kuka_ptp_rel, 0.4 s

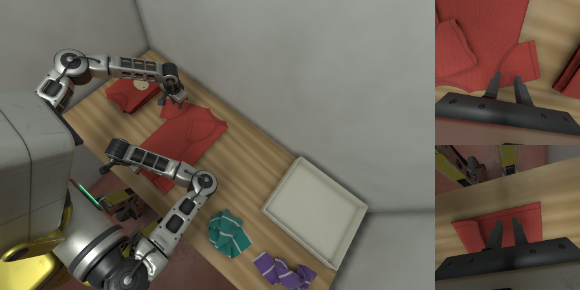R joints 69 -1 -89 112 -109 99 -68, 237 76 841, -1 0 -100, 0 100 0, 22. L joints 96 23 -114 68 -76 72 -139, 552 158 851, 0 0 -100, -1 100 0, 30. Torso joints 364. Base. Camera 258 -257 1653, 31 17 -94, 64 -76 8

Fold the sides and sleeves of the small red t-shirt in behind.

R: PTP_REL {A1 2.23, A2 -2.30, A3 -0.41, A4 -1.94, A5 2.00, A6 -0.89, A7 0.75}
L: PTP_REL {A1 0.98, A2 1.67, A3 0.04, A4 1.17, A5 0.13, A6 0.62, A7 -0.60}
SET_torso({t1 1.4})
